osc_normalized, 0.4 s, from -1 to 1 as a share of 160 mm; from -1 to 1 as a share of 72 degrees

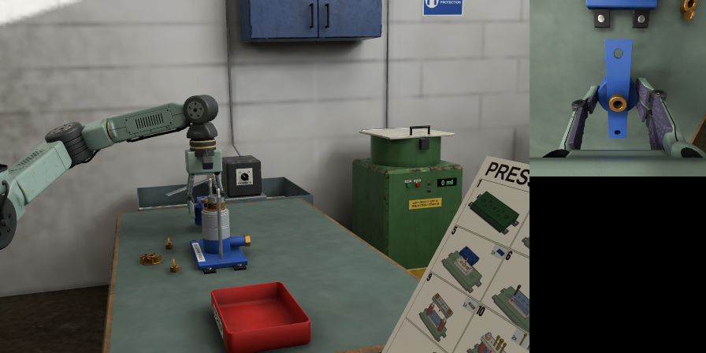R 692 184 56, 0 0 -100, -100 -4 0, 57. Base. Camera 582 -1113 370, 19 96 -18, 98 -20 -3

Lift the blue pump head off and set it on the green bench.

[0.005, 0.002, -0.119, 0.000, 0.000, 0.000, -0.24, 0.000, 0.000, 0.000]
